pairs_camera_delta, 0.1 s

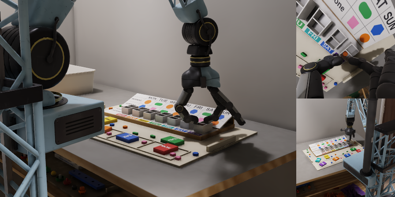R 163 73 1270, 4 97 22, 100 -5 1, 15, tips 0 -20 158, 30 116 164, 0 18 161, -30 116 164. Camera 1199, 0 -98 -22

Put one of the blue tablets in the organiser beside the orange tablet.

position x=-8 y=+6 z=-38 rotation rx=+0.1 ry=+3.8 rz=+0.3 grip=+2 thumb thumb_x=+0 thumb_y=+0 thumb_z=+0 index index_x=+0 index_y=+7 index_z=-6 middle middle_x=+0 middle_y=+1 middle_z=+0 ring ring_x=+0 ring_y=+7 ring_z=-6
